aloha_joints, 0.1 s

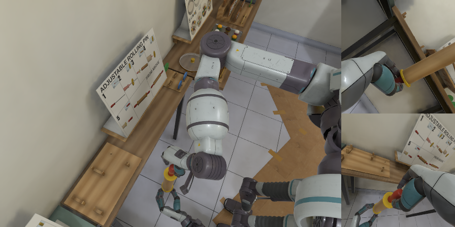R joints 112 8 -103 120 54 -107 136, 525 148 944, 3 2 -100, 92 -40 2, 22, tips 22 28 153, 22 88 155, 9 54 90. L joints 8 31 -29 90 39 31 75, 528 160 643, 57 -82 3, -82 -57 2, 18, tips 21 -38 153, 29 -74 155, 6 -78 155. Torso joints 469. Base. Camera 447 449 1804, 19 -52 -83, -91 -42 6
[0.134, 0.532, -0.501, 1.573, 0.681, 0.541, 1.301, 0.15, 0.021, -0.038, 0.153, 0.029, -0.074, 0.155, 0.006, -0.078, 0.155, 1.959, 0.136, -1.796, 2.094, 0.950, -1.860, 2.368, 0.18, 0.022, 0.028, 0.153, 0.022, 0.088, 0.155, 0.009, 0.054, 0.090, 0.469, 0.000, 0.000, 0.000]

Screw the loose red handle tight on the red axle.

[0.133, 0.532, -0.502, 1.572, 0.680, 0.542, 1.301, 0.03, 0.025, -0.064, 0.144, 0.029, -0.058, 0.149, 0.006, -0.069, 0.151, 1.970, 0.173, -1.811, 2.151, 0.954, -1.860, 2.391, 0.19, 0.021, 0.029, 0.153, 0.022, 0.088, 0.155, 0.009, 0.054, 0.093, 0.470, 0.000, 0.000, 0.000]
